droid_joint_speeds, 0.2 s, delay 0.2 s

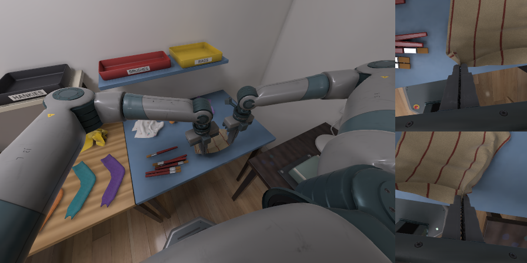R joints 99 69 -116 130 82 -71 59, 438 -347 101, 0 6 -100, 4 -100 -6, 3. L joints 88 -7 -101 99 85 -76 109, 433 -191 103, 0 -7 -100, 4 -100 7, 1. Torso joints 709. Base. Head -23 49. Camera 127 -33 651, 60 -25 -76, -38 -92 0

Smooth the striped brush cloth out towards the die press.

[-0.19, 0.07, -0.08, 0.15, -0.30, 0.09, 0.15, 1.00, -0.12, -0.06, -0.13, 0.14, -0.19, 0.05, 0.24, 1.00, -0.001, 0.000, 0.000, 0.00, 0.00, 0.00]
